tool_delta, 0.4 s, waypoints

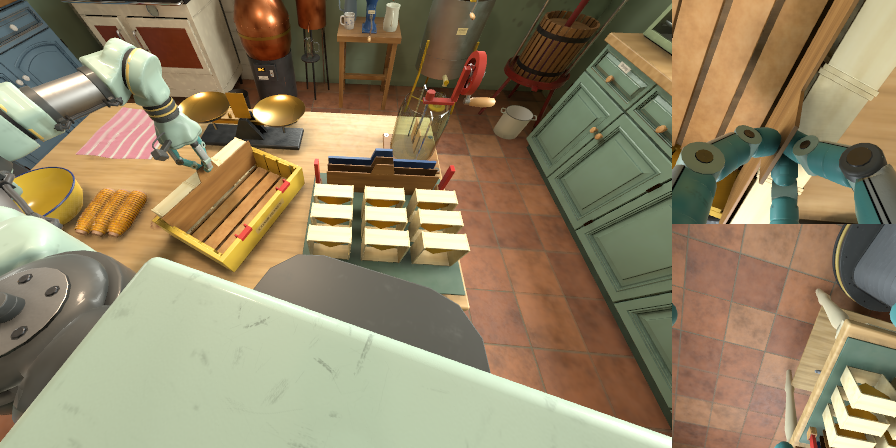R 520 263 43, 0 100 0, -95 0 31, 142, tips 0 -82 147, 71 41 147, -71 41 147. L -365 448 452, 4 100 -3, -87 2 -49, 0, tips 0 6 146, 9 -6 147, -6 -3 146. Base. Head 18 59. Camera 1401, 0 86 51, 100 0 0

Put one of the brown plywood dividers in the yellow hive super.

R500500500500500500500t500500500m500500500 L499501519500500500506t500486492i481511487m517509488 B500500500
